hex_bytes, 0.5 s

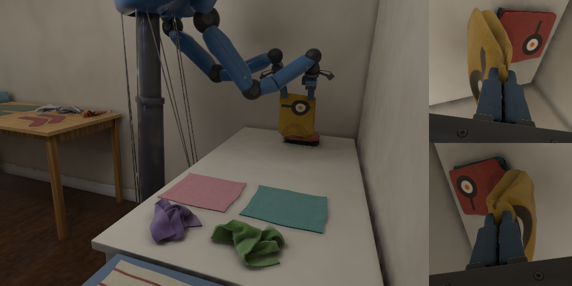R 496 195 1551, 18 89 42, -33 46 -83, 7. L 373 192 1599, 36 87 34, 33 -46 83, 7. Base. Camera 1287, 1 28 96, 100 -2 0

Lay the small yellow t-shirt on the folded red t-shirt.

8017FC803800800800F0E800800800800800800F21B129927F8
